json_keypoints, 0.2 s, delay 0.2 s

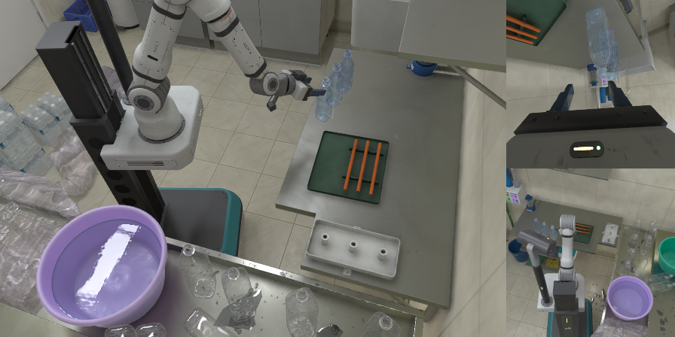R 583 91 977, 69 52 -50, -59 81 2, 66. Camera 526 -988 1892, -10 62 -78, 99 7 -8
{"arm": {"points": [500.3, 29.2, 1037.1, 608.6, 56.7, 976.0, 558.0, 125.8, 977.4]}}

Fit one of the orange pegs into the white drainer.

{"arm": {"points": [494.2, -9.7, 1093.0, 584.9, -19.5, 1012.2, 586.0, 22.9, 1019.7]}}
